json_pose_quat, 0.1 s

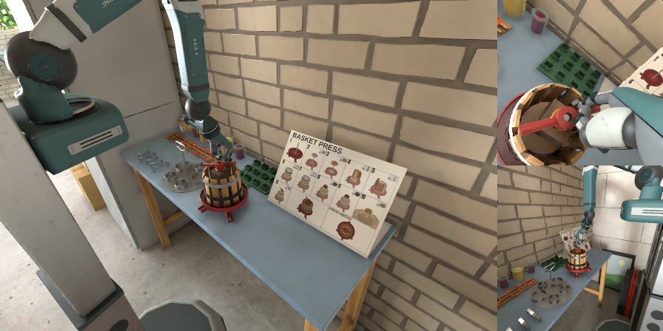R 405 -85 1033, -31 9 -94, 91 -27 -33, 0, tips 32 78 95, 31 110 121, 5 40 64. Base. Camera -130 -664 1535, 65 53 -55, 59 -80 -7
{"arm": {"position": [0.405, -0.085, 1.033], "rotation": [0.134, -0.791, -0.589, 0.099], "gripper": 0.000, "thumb": [0.032, 0.078, 0.095], "index": [0.031, 0.110, 0.121], "middle": [0.005, 0.040, 0.064]}, "base": [0.000, 0.000, 0.000]}

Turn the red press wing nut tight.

{"arm": {"position": [0.365, -0.095, 1.033], "rotation": [0.135, -0.808, -0.565, 0.094], "thumb": [0.033, 0.078, 0.094], "index": [0.029, 0.111, 0.121], "middle": [0.006, 0.040, 0.064]}, "base": [0.000, 0.000, -0.001]}
